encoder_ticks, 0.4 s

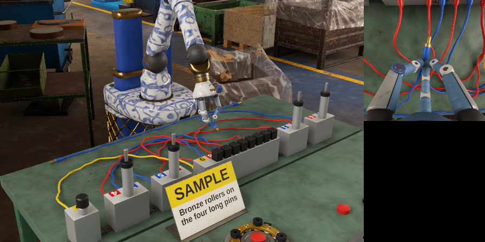R joints -13 18 -27 116 20 29 94, 536 -84 105, 35 -4 -94, -51 -85 -15, 0, tips 0 -10 147, 7 5 148, -2 5 143. Torso joints 505. Base. Camera 1649 -1074 764, -72 56 -40, 61 79 -1
1903,2251,1739,3364,2280,2378,3119,0,0,-10,147,7,5,148,-2,5,143,505,0,0,2048

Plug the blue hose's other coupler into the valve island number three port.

2038,2387,1874,3212,2400,2400,2890,64,0,33,108,-39,-23,82,36,-21,91,505,0,0,2048
